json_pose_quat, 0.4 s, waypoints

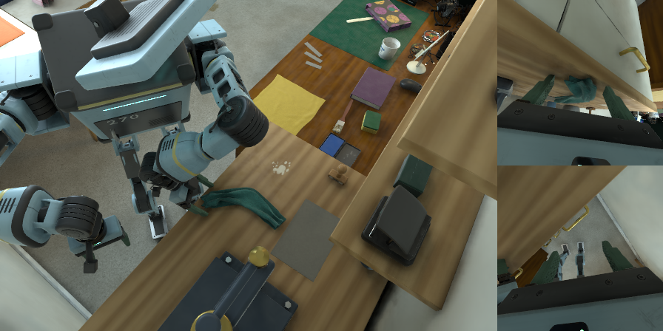R 478 -170 969, 0 0 -100, 8 -100 0, 80. L 382 118 876, 31 59 -74, -88 47 1, 92. Base. Camera 851 32 1827, -48 23 -85, 37 93 4
{"right": {"position": [0.478, -0.170, 0.969], "rotation": [0.000, 0.999, 0.042, -0.002], "gripper": 0.080}, "left": {"position": [0.382, 0.118, 0.876], "rotation": [0.306, -0.479, 0.801, 0.187], "gripper": 0.092}, "base": [0.000, 0.000, 0.000]}

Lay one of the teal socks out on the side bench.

{"left": {"gripper": 0.049}}
